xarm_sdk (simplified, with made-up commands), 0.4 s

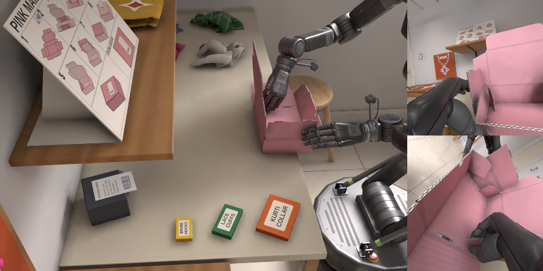R 482 -104 818, 35 -6 -93, 22 98 2, 0, tips 14 37 124, 21 50 123, 5 50 124, -12 50 121, -27 50 109. L 392 130 869, 73 -31 -61, -68 -41 -61, 96, tips 15 12 123, 21 -107 124, 4 -107 125, -13 -107 122, -28 -104 102. Base. Camera 784 1086 1750, -4 -75 -66, -100 7 -2
right.set_servo_cartesian([482.1, -104.3, 818.0, 178.9, 20.9, 166.9])
right.set_gripper_position(0)
right.move_thumb(14.4, 36.7, 124.4)
right.move_index(20.8, 49.8, 123.3)
right.move_middle(4.6, 50.2, 124.2)
right.move_ring(-12.1, 49.8, 121.4)
right.move_little(-26.7, 50.1, 108.8)
left.set_servo_cartesian([392.2, 129.7, 869.0, -135.1, -30.6, -86.2])
left.set_gripper_position(850)
left.move_thumb(15.4, 12.3, 122.8)
left.move_index(20.9, -107.4, 123.6)
left.move_middle(4.0, -106.8, 124.9)
left.move_ring(-12.7, -106.7, 121.6)
left.move_little(-28.4, -104.1, 102.4)
base.move(0.0, 0.0, 0.0)

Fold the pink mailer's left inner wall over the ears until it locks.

right.set_servo_cartesian([478.8, -107.2, 802.2, 179.9, 20.0, 167.4])
right.set_gripper_position(4)
right.move_thumb(16.8, 51.1, 119.8)
right.move_index(20.7, 48.4, 123.1)
right.move_middle(4.6, 48.5, 123.4)
right.move_ring(-12.7, 49.2, 120.4)
right.move_little(-27.2, 49.8, 109.0)
left.set_servo_cartesian([417.9, 116.7, 889.1, -137.3, -24.7, -88.2])
left.move_index(21.9, -106.4, 123.6)
left.move_middle(3.9, -106.5, 125.5)
left.move_ring(-12.6, -106.7, 122.0)
left.move_little(-28.4, -104.3, 102.5)
base.move(0.2, 0.0, 0.0)
